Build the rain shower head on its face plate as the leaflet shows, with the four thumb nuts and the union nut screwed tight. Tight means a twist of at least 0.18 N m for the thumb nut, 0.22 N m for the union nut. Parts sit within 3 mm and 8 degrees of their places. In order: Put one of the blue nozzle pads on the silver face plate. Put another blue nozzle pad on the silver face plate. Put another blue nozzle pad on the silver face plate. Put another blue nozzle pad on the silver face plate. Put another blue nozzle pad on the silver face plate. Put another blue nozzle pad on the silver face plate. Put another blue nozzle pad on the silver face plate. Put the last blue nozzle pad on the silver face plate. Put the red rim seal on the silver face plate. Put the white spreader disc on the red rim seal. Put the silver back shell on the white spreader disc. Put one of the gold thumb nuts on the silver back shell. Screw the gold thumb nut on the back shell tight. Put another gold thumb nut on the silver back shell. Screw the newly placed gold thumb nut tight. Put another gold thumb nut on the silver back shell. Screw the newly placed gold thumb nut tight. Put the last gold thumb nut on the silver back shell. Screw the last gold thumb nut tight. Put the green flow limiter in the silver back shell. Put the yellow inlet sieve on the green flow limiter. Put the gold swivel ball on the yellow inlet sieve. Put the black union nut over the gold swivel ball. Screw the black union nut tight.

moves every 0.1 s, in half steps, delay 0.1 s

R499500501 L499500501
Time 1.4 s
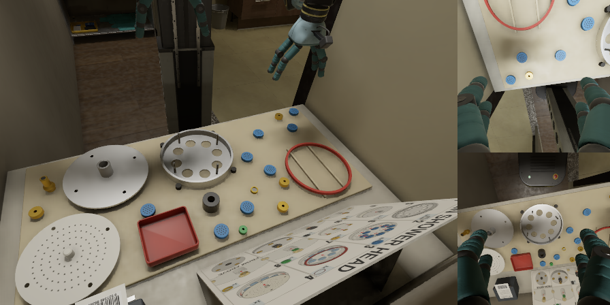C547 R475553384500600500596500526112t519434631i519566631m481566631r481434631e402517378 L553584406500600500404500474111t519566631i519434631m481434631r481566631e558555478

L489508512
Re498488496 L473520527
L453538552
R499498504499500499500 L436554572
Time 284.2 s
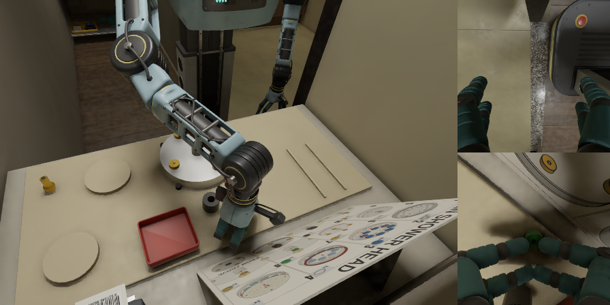C547 R515636316501600500457500410009t519488608i519513608m481506608r481494608e461566368 L568694502500600500409500458111t519566631i519434631m481434631r481566631e570570536

R499494501t500504497i500493496m500494496r500506496
R499492501t500505497
R499490501i500492495m500493496r500507496e497490495
R499486501t500506496i500491494m500493495r500507495
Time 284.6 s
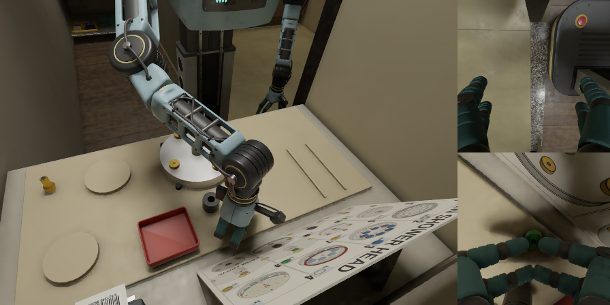C547 R515635316500600500457500410009t519488608i519513608m481505608r481494608e460566368 L568694502500600500409500458111t519566631i519434631m481434631r481566631e570570536

R499482501
R499480501i500490493m500492494r500509494
R499484501
hold
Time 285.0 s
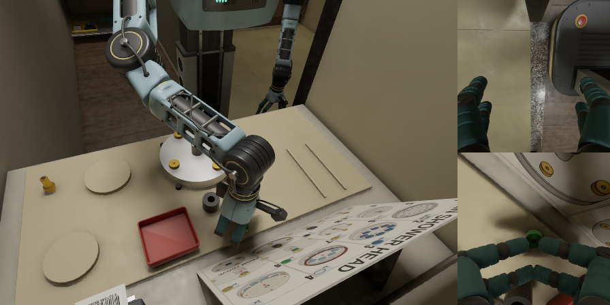C547 R515632316501600500457500410009t519488608i519513609m481505608r481494608e459564367 L568694502500600500409500458111t519566631i519434631m481434631r481566631e570570536

hold
hold
R488470519
R474442541
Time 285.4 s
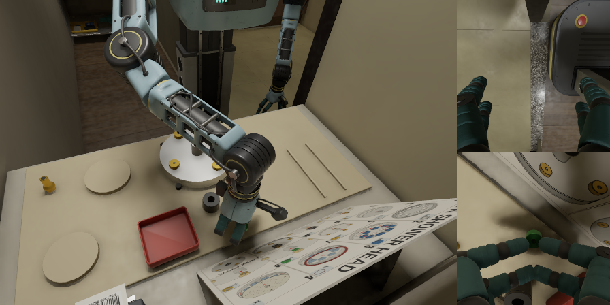C547 R515631316500600500457500410009t519488608i519513609m481505608r481494608e459564367 L568694502500600500409500458111t519566631i519434631m481434631r481566631e570570536

R459428568500502500500
R446434588
R438456603501502501500
R434474610e396498520
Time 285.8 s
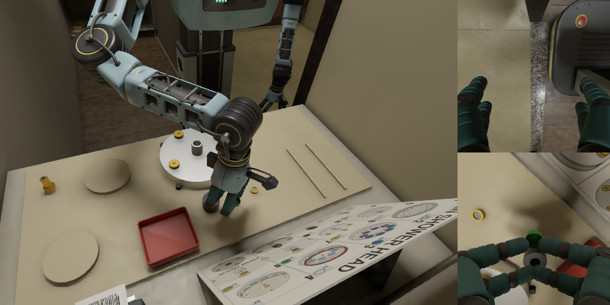C547 R508620328501600499456499410009t519488608i519513608m481505608r481494608e444564367 L568694502500600500409500458111t519566631i519434631m481434631r481566631e570570536

R432486613503502503500
R433490614
R432492616504504501500
R433494614
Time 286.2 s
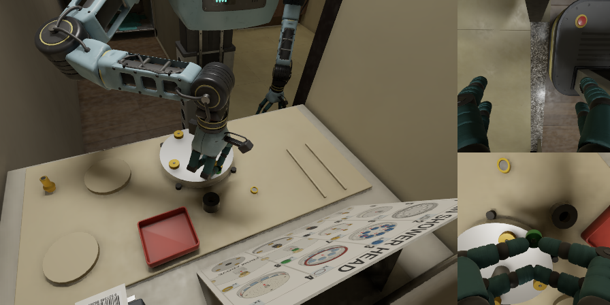C547 R497617347501600498455499411009t519488608i519513609m481505608r481494608e426563371 L568694502500600500409500458111t519566631i519434631m481434631r481566631e570570536

R438496606
R445498593
R457504572503502503500
R470508551
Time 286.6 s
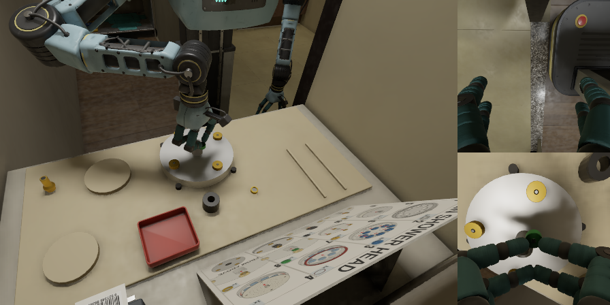C547 R487617365501600499454499411009t519488608i519513609m481505608r481494608e413561378 L568694502500600500409500458111t519566631i519434631m481434631r481566631e570570536

R483510531
hold
hold
hold
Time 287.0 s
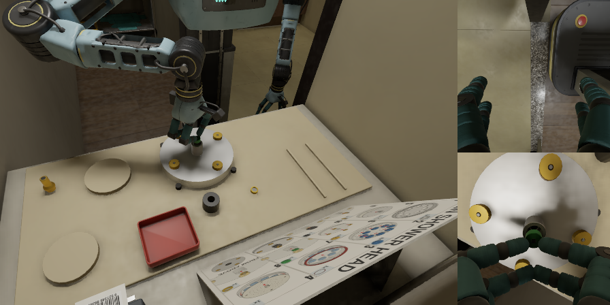C547 R484618370500600499453500412009t519488608i519513609m481505608r481494608e409559380 L568694502500600500409500458111t519566631i519434631m481434631r481566631e570570536

hold
R500502497
R501504496
R500506497
R500506500
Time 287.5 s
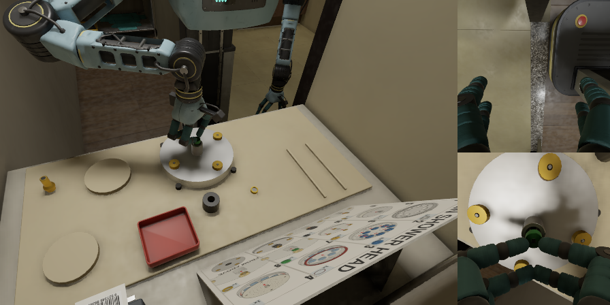C547 R484618369500600500453500412009t519488608i519513609m481505608r481494608e409560380 L568694502500600500409500458111t519566631i519434631m481434631r481566631e570570536

hold
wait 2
R501500501
R501502501
hold
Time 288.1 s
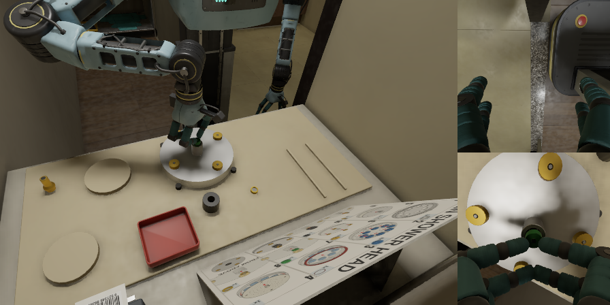C547 R484619369500600500453500412009t519488608i519513609m481505608r481494608e409560380 L568694502500600500409500458111t519566631i519434631m481434631r481566631e570570536

R500504500
R500504500
R500506500
R500506500
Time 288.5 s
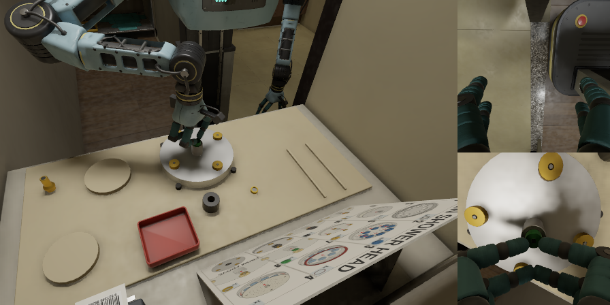C547 R484620369500600500453500412009t519488608i519513609m481505608r481494608e409560380 L568694502500600500409500458111t519566631i519434631m481434631r481566631e570570536

R500506500
R500506500
Rt500505497i500492494m500493495r500506495
Rt500502499i500497498m500498498r500502498
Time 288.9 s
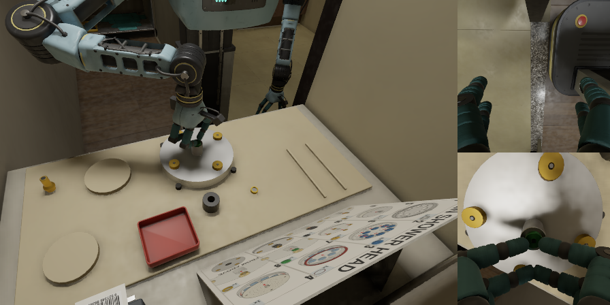C547 R484621369500600500453500412009t519488608i519513609m481505608r481494608e409561380 L568694502500600500409500458111t519566631i519434631m481434631r481566631e570570536

Rt500499500i500501500m500501500r500499500
Rt500497500i500504500m500503500r500497500
Rt500494500i500506500m500505500r500495500
Rt500492500i500508500m500514500r500487500
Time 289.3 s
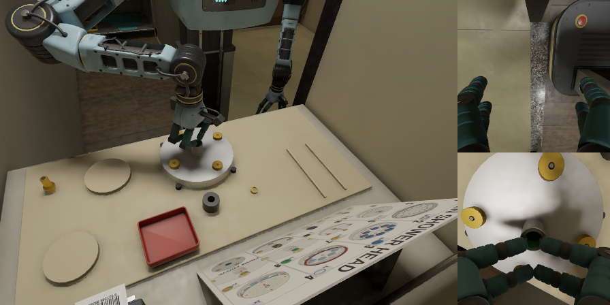C547 R484621369500600500453500412013t519486608i519515609m481508608r481492609e409561380 L568694502500600500409500458111t519566631i519434631m481434631r481566631e570570536

Rr500488500
Rr500491500
hold
hold
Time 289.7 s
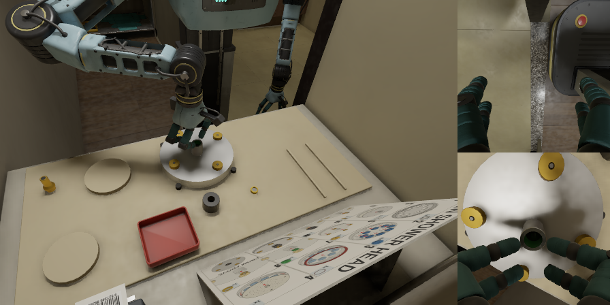C547 R484621369500600500453500412026t519479608i519521609m481520609r481480609e409561380 L568694502500600500409500458111t519566631i519434631m481434631r481566631e570570536

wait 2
R521492489t500499500i500501500m500502500r500498500
R545486473e542512473
R577486453
R597492439
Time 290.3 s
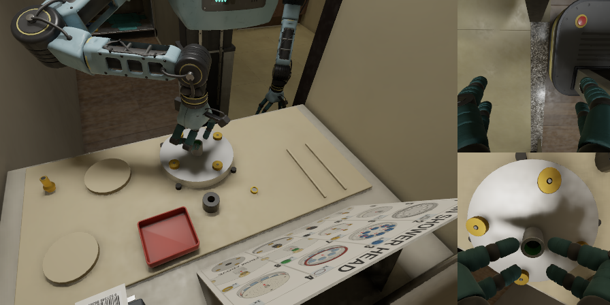C547 R489620366500600500453500412028t519478608i519522609m481522609r481478609e412562379 L567694502500600500409500458111t519566631i519434631m481434631r481566631e570570536

R613496430
R619500426499500499500
R613510430
R601524437
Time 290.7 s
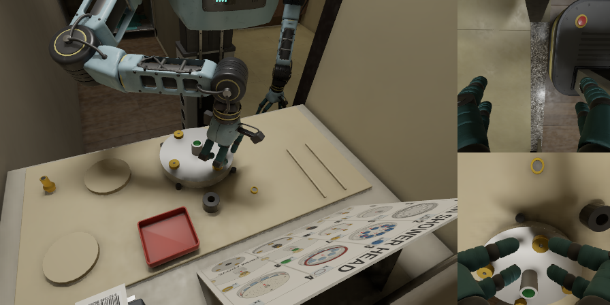C547 R508620354499600501453501412028t519478608i519522609m481523609r481477609e431567371 L568694502500600500409500458111t519566631i519434631m481434631r481566631e570570536

R578532452
R553534467
R527524481
hold
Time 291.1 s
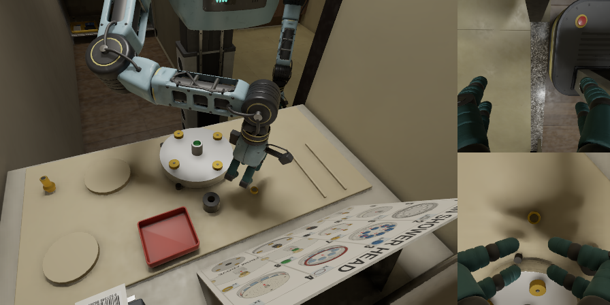C547 R521625346499600501453500412028t519478608i519522609m481523609r481477609e448569369 L568694502500600500409500458111t519566631i519434631m481434631r481566631e570570536

R501504499
hold
hold
R503520500
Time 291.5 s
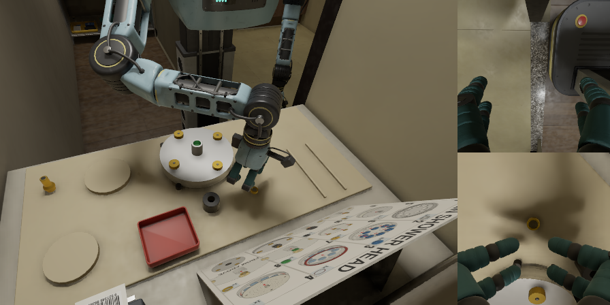C547 R522626345500600500453500412028t519478608i519522609m481523609r481477609e450569369 L568694502500600500409500458111t519566631i519434631m481434631r481566631e570570536

R505540497
R505552497e512510505
R504548498
R500534500
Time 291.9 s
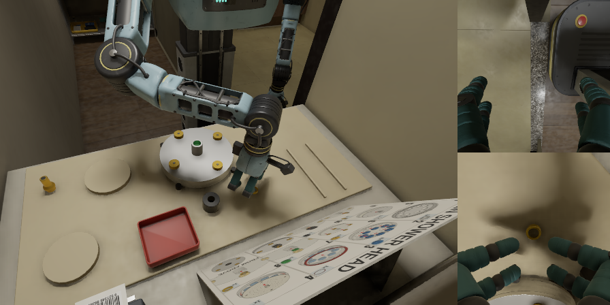C547 R523633344500600500453500412028t519478608i519522609m481523609r481477609e451571370 L568694502500600500409500458111t519566631i519434631m481434631r481566631e570570536

R499522501
R499512501
Rt500504500i500495500m500495500r500505500
hold
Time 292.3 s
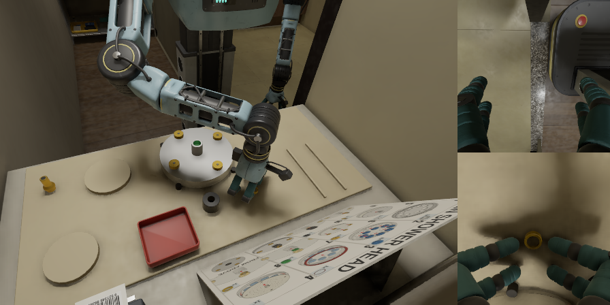C547 R523637344500600500453500412028t519478608i519522609m481523609r481477609e452572371 L568694502500600500409500458111t519566631i519434631m481434631r481566631e570570537

Rt500504500r500505500
Rt500504500i500495500m500495500r500505500
Rt500504500m500495500r500505500
Rt500504500i500496500m500495500r500505500
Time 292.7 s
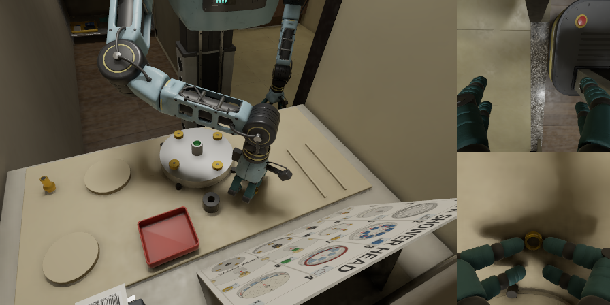C547 R523637344500600500453500412017t519483608i519516609m481517609r481484609e452572371 L568694502500600500409500458111t519566631i519434631m481434631r481566631e570570537

Rt500504500i500495500m500495500r500505500
Rt500499500i500501500m500495500r500505500
Ri500501500m500495500r500505500
Rm500495500r500505500
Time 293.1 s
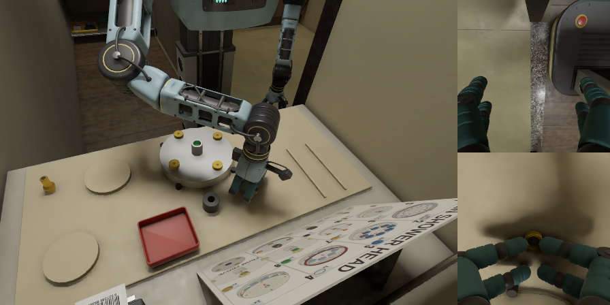C547 R523637344500600500453500412013t519485609i519514609m481511609r481489609e452572371 L568694502500600500409500458111t519566631i519434631m481434631r481566631e570570537

Rm500495500r500505500
Rm500497500r500502500
Rt500502499i500496498m500498498r500502498
Rr500502497
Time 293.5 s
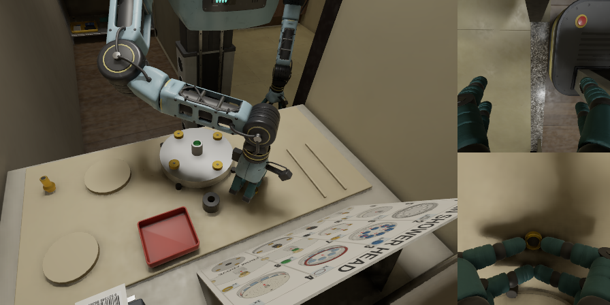C547 R523637344500600500453500412014t519484608i519515609m481507609r481493609e452572371 L568694502500600500409500458111t519566631i519434631m481434631r481566631e570571537

R499498501t500503499i500496498m500497497r500503497
hold
R499496501
Rt500502500i500497499r500503498
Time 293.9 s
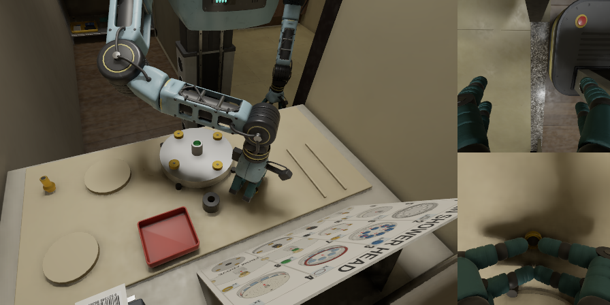C547 R523636345500600500453500412009t519487607i519512607m481506608r481494608e452572371 L568694502500600500409500458111t519566631i519434631m481434631r481566631e570570537

R499494501i500496499m500496498r500504498
R499494501t500503498i500496498r500505497
R499492501t500504498i500495497m500495497r500506497
R497490500t500504497i500494496m500494496r500506496
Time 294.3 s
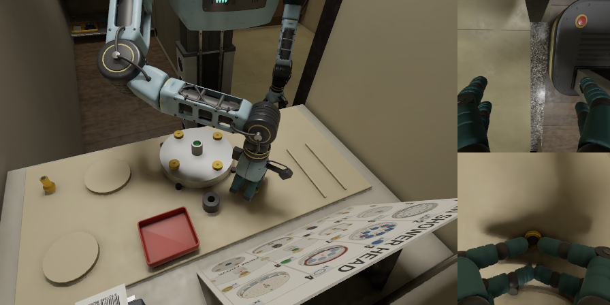C547 R523636345500600500453500412009t519487608i519512608m481506608r481494608e452571371 L568694502500600500409500458111t519566631i519434631m481434631r481566631e570571537

R497488500i500493496m500493496r500506496
R497484500t500505497m500493495r500507495
R499480501i500492495m500492495
Rt500506496i500491494m500492494r500508494
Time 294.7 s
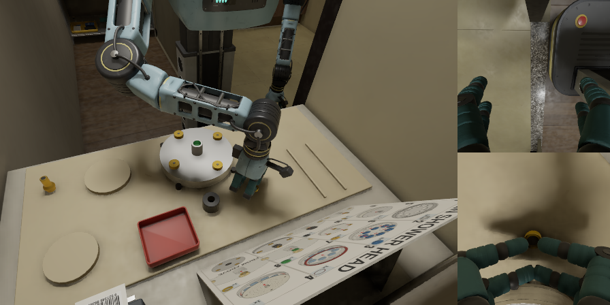C547 R523634345500600500453500412009t519487608i519512608m481506608r481495608e452571370 L568694502500600500409500458111t519566631i519434631m481434631r481566631e570570537

hold
hold
hold
R499486501
R496472502
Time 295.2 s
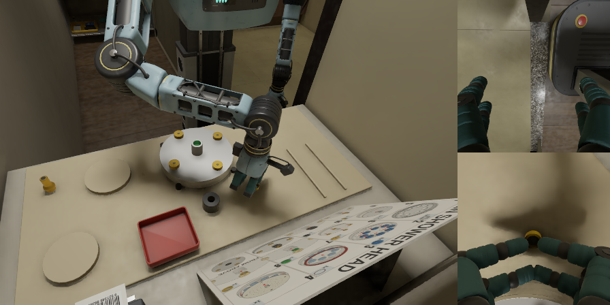C547 R523632345500600500453500412008t519487608i519512608m481505608r481495608e451570370 L568694502500600500409500458111t519566631i519434631m481434631r481566631e570570537

R482448511i500490493m500491494r500509494
R463434523
R440434538
R421446550
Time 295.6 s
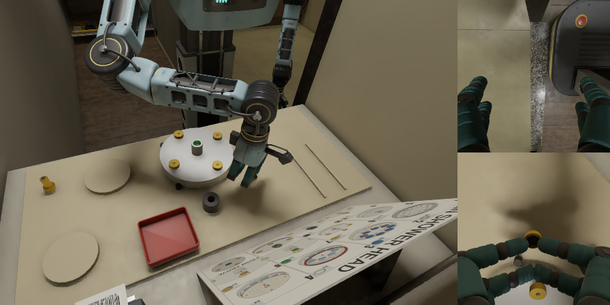C547 R520623347500600499453500412008t519487608i519512608m481505608r481495608e448569369 L568694502500600500409500458111t519566631i519434631m481434631r481566631e570571537

R407464559
R400478564e396482520
R398490564e395478527
R399496565e397472532
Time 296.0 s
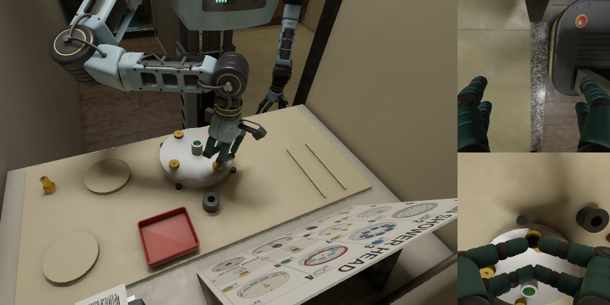C547 R504617356501600499453499412008t519487608i519512608m481505608r481495608e431567371 L568694502500600500409500458111t519566631i519434631m481434631r481566631e570570536

R406500561
R417502554
R436506542
R455510530
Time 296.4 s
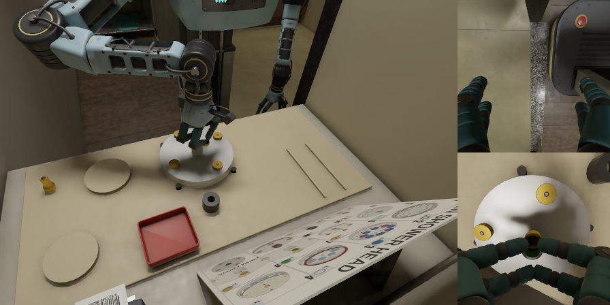C547 R489617366501600499453499412008t519487608i519512608m481505608r481495608e414562377 L567694502500600500409500458111t519566631i519434631m481434631r481566631e570571536

R474510517
hold
hold
hold
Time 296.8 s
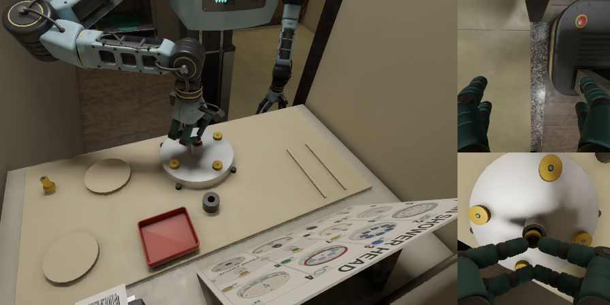C547 R484618369500600500453500412008t519487608i519512608m481505608r481495608e409559380 L568694502500600500409500458111t519566631i519434631m481434631r481566631e570570537

R499502499
R499506499
R499508499
R500508500
R500504500
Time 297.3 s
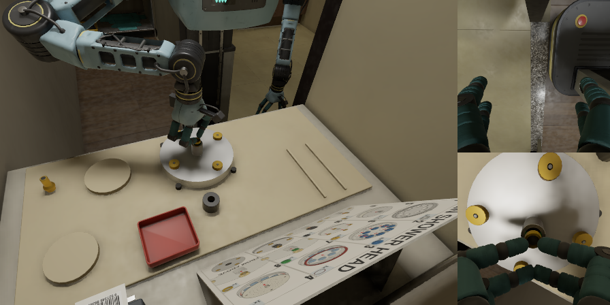C547 R484619369500600500453500412008t519487608i519512608m481505608r481495608e409559380 L568694502500600500409500458111t519566631i519434631m481434631r481566631e570570536

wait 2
R500500500
hold
R500502500
hold
R500504500
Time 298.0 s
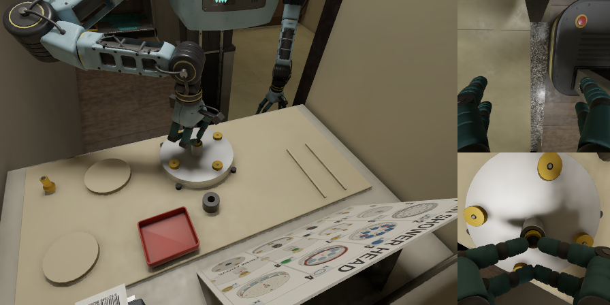C547 R484620369500600500453500412008t519487608i519512608m481505608r481495608e409560380 L568694502500600500409500458111t519566631i519434631m481434631r481566631e570570537

R500504500
R501504501
hold
R500502500
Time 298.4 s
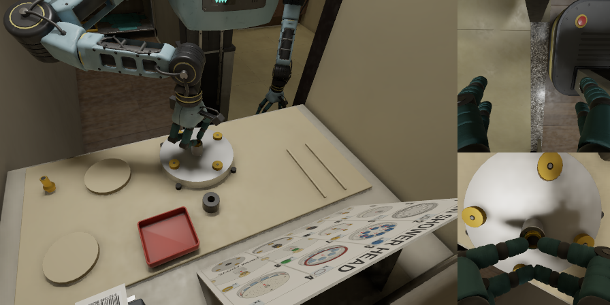C547 R484621369500600500453500412008t519487608i519512608m481505608r481495608e409560380 L568694502500600500409500458111t519566631i519434631m481434631r481566631e570570537

R499502501t500504498i500492495m500493495r500507495
R499502501t500502499i500497498m500498498r500502498
Rt500499500i500501500m500501500r500499500
Rt500497500i500504500m500503500r500497500
